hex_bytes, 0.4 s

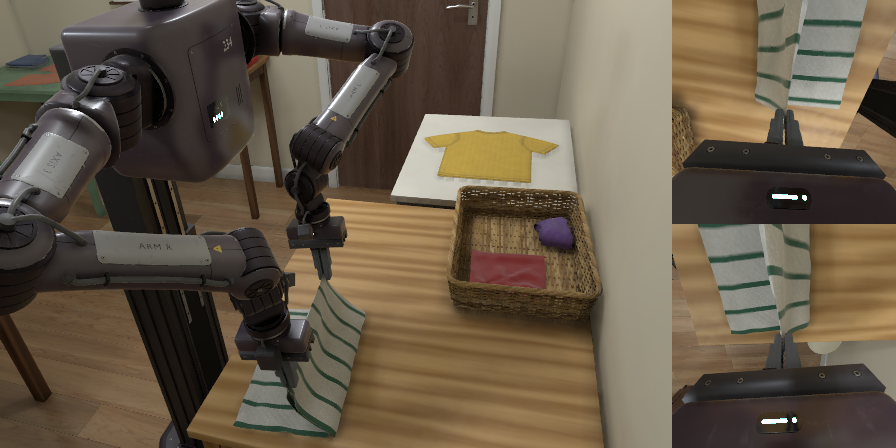R -130 698 615, 11 99 6, 98 -10 -20, 2. L -76 698 892, 8 99 -11, -98 10 19, 3. Base. Camera 820, -4 54 84, 100 8 0

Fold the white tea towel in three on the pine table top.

7E749C95F70B8667E0FFF7E8B7095C8F684C817F23800800800
